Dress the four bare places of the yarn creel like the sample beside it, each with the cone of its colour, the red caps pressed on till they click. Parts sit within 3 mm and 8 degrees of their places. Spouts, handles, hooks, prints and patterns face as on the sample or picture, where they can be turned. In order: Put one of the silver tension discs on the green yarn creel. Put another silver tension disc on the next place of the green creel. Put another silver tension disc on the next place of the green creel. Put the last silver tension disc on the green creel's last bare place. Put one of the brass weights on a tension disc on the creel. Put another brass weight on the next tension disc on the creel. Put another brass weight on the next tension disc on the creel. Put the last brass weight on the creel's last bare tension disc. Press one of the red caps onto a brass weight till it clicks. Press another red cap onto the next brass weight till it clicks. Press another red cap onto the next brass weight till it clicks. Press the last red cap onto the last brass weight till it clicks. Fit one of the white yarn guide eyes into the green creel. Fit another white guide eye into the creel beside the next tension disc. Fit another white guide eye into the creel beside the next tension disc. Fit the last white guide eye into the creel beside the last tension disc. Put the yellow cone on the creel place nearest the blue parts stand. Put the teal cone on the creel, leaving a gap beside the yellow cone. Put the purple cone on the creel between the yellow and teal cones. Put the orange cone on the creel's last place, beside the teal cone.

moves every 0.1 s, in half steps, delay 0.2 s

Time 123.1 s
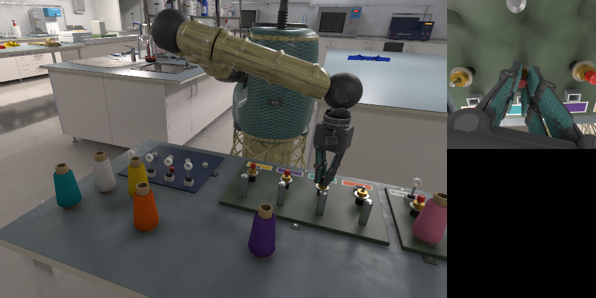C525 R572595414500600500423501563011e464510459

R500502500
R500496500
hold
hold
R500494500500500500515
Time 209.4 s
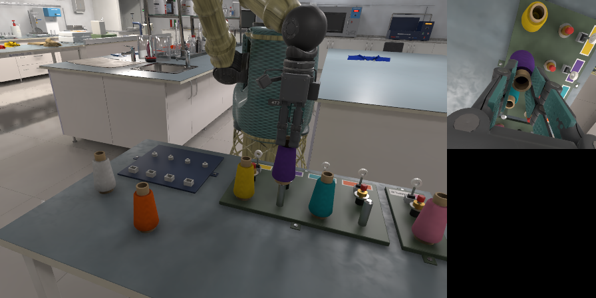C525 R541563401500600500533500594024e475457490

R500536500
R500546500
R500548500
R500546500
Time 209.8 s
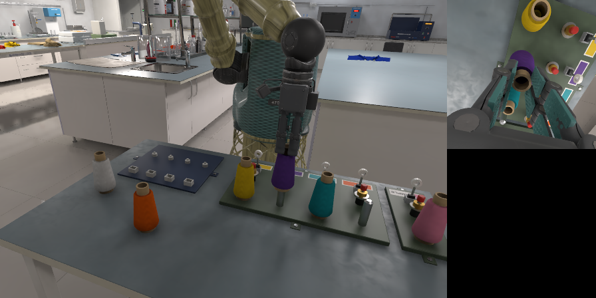C525 R541569401500600500533500594024e475459488

R500538500
R500528500
R500516500
R500508502
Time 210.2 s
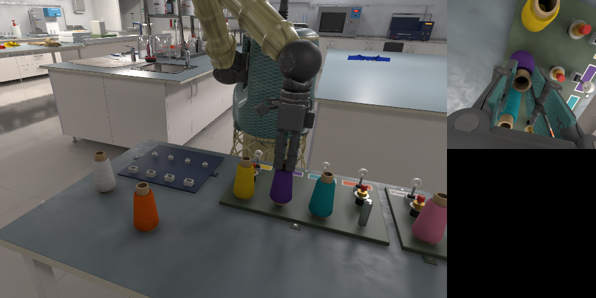C525 R541579401500600500533500594024e476462484

R500504502
hold
R500504500500500500500
hold
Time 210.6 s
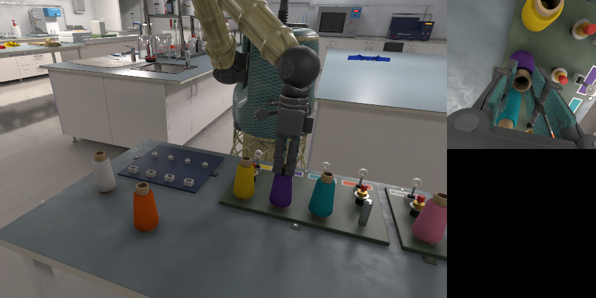C525 R541581401500600500533500594024e476463483

R502504500500500500520
hold
hold
hold
hold
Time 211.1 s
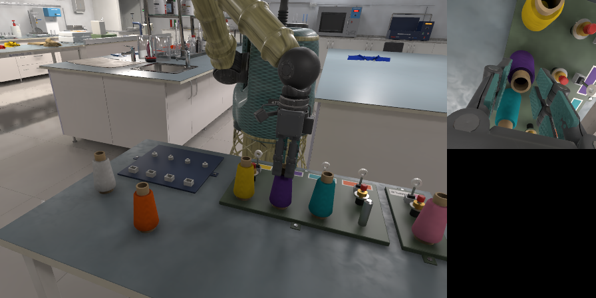C525 R541581401500600500533500594043e477463483

hold
hold
R500484500
R498466500
R490442499
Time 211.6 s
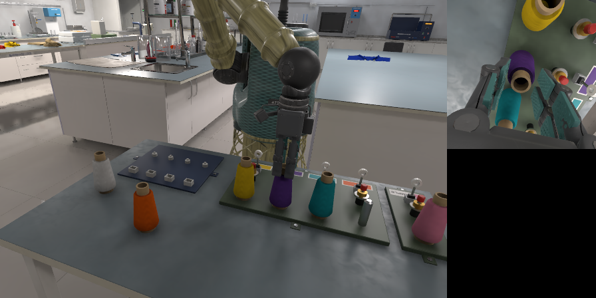C525 R541581401500600500533500594044e477463483

R476428496
R448436487
R421456480
R402482473
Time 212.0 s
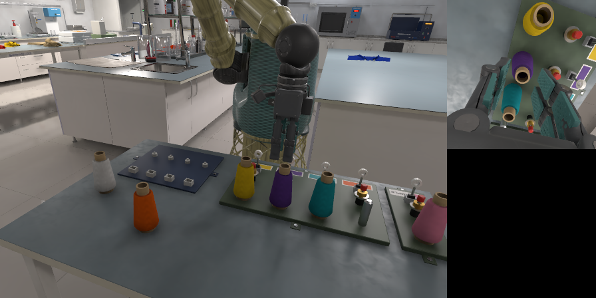C525 R537568400500600500533500594044e474460488

R393500473
R392510470
R392510472
R393510473
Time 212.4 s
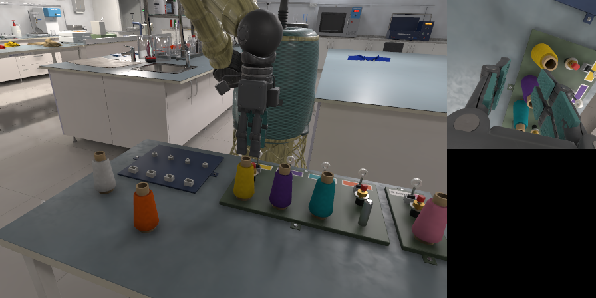C525 R516565394500600500533500594044e462461491

R393512473
R393512473
R392510472
R392510472
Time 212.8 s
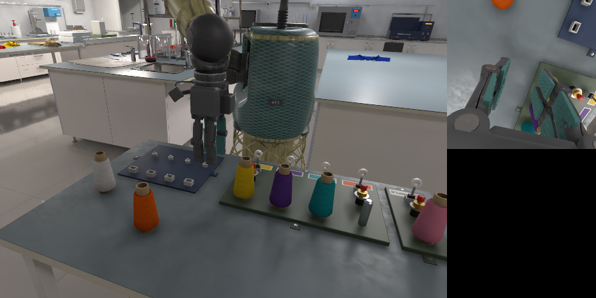C525 R493568388500600500533500594044e450467492

R396512471
R402518473
R413524478
R444528486
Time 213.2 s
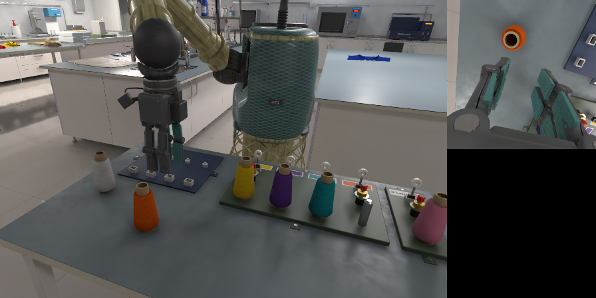C525 R469570381501600500533500595044e440474492

R475526494
R496516499
hold
hold
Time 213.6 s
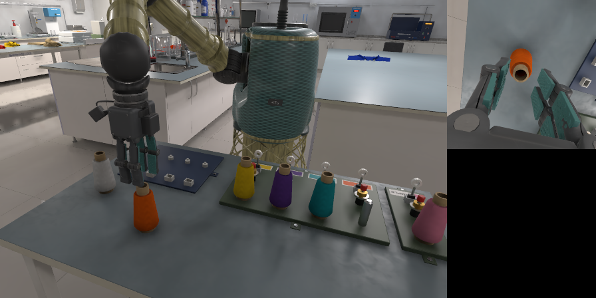C525 R459576379500600500533500594044e435480491

hold
R502508499
R502516499
R502524499
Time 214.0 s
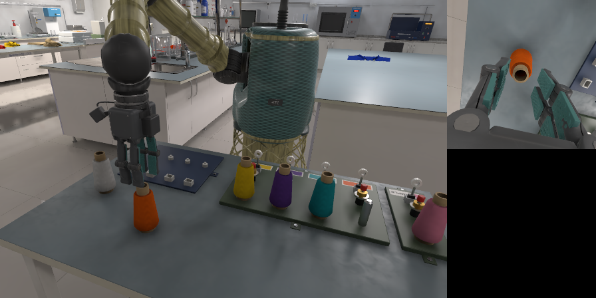C525 R459576379500600500533500594044e435480491

R500526500
R500524500
R502518500
R502510500
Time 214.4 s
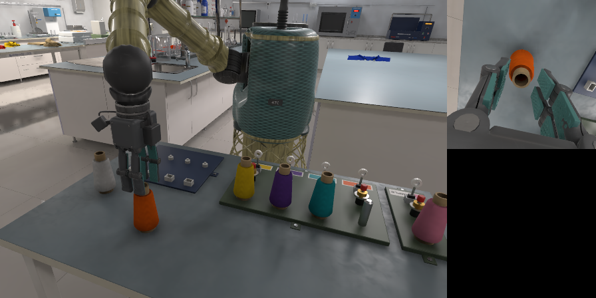C525 R459581378500600500533500594044e435482490

R502504500
hold
R500500500500500500474
hold
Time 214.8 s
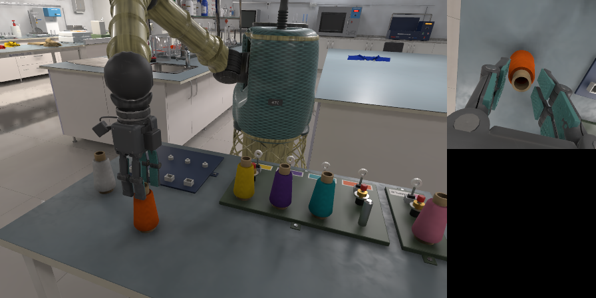C525 R459584378500600500533500594044e435483489

hold
hold
hold
R501498502500500500492
hold
